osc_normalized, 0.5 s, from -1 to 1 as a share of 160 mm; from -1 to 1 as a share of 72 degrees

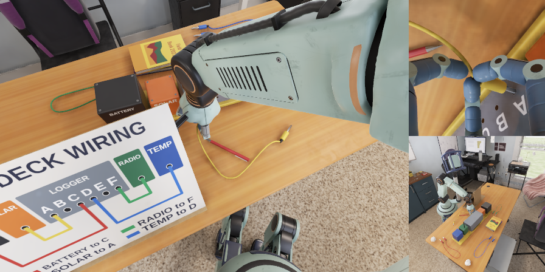R 321 319 43, 12 9 -99, 81 57 15, 8, tips 0 -19 133, 8 0 130, -9 -1 129. Base. Head 17 66. Camera 78 227 524, 38 12 -92, 30 -96 0

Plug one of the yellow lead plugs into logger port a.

[0.107, 0.078, -0.001, 0.000, 0.000, 0.000, 1.00, 0.000, 0.000, 0.000, 0.000, 0.000, 0.000, 0.000, 0.000, 0.000, 0.000, 0.000, 0.000, 0.000, 0.000]
